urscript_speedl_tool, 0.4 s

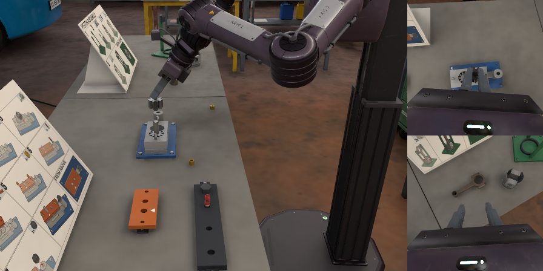R 6 376 1621, -50 84 22, 40 0 92, 45. L -134 417 1063, -56 82 7, 14 0 99, 11. Base. Camera 576, 0 46 89, 100 0 0

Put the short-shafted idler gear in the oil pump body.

speedl(in_tool([-0.001, 0.000, -0.001, 0.00, 0.00, 0.00]), a=5) # right
rq_move(151) # right
speedl(in_tool([-0.069, 0.006, 0.102, -0.01, 0.00, 0.01]), a=5) # left
rq_move(254) # left
set_base([0.000, 0.000, 0.000])
